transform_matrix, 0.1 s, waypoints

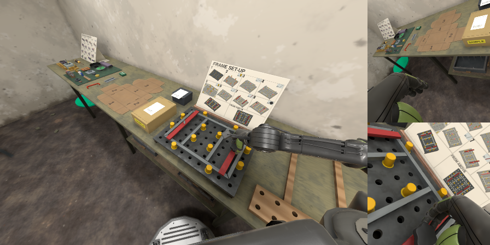R 373 -307 913, 0 0 -100, 93 -37 0, 33, tips 13 22 124, 25 70 125, 7 70 125, -10 43 56, -22 42 51. L 301 431 1179, 0 0 -100, -100 0 0, 96, tips 15 12 123, 21 -106 124, 4 -106 125, -13 -107 122, -28 -104 102. Base. Head -10 45. Camera 100 -14 1392, 70 -12 -71, -18 -98 0
right matrix: 0.374 0.927 -0.005 0.373 0.927 -0.374 -0.001 -0.307 -0.003 -0.004 -1.000 0.913; gripper: 0.033; thumb: 0.013 0.022 0.124; index: 0.025 0.070 0.125; middle: 0.007 0.070 0.125; ring: -0.010 0.043 0.056; little: -0.022 0.042 0.051
left matrix: 0.001 -1.000 0.001 0.301 -1.000 -0.001 0.001 0.431 -0.001 -0.001 -1.000 1.179; gripper: 0.096; thumb: 0.015 0.012 0.123; index: 0.021 -0.106 0.124; middle: 0.004 -0.106 0.125; ring: -0.013 -0.107 0.122; little: -0.028 -0.104 0.102
base: 0.000 0.000 0.000
head: -0.176 0.784

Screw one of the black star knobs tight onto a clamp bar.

right matrix: 0.522 0.853 -0.005 0.374 0.853 -0.522 -0.001 -0.307 -0.003 -0.004 -1.000 0.914; gripper: 0.019; thumb: 0.023 0.060 0.109; index: 0.022 0.051 0.119; middle: 0.006 0.053 0.118; ring: -0.010 0.043 0.055; little: -0.021 0.041 0.051
left matrix: 0.002 -1.000 -0.002 0.301 -1.000 -0.002 -0.001 0.430 0.001 0.002 -1.000 1.179
head: -0.175 0.784
